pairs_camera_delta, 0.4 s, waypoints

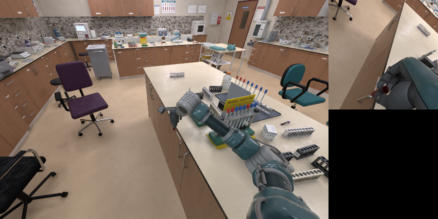R 53 78 695, 0 81 58, -24 -56 79, 6, tips 17 38 124, 22 59 124, 4 59 121, -13 68 122, -28 71 109. Base. Head -29 35. Camera 657, 0 -81 -58

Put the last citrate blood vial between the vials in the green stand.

position x=+0 y=+0 z=+0 grip=-6 thumb thumb_x=+1 thumb_y=+10 thumb_z=-3 index index_x=+0 index_y=-5 index_z=-2 middle middle_x=+1 middle_y=-4 middle_z=-2 little little_x=+0 little_y=+0 little_z=+0 | base forward=+95 left=-3 turn_left=-2.9 | head pan=+0.1 tilt=-0.1
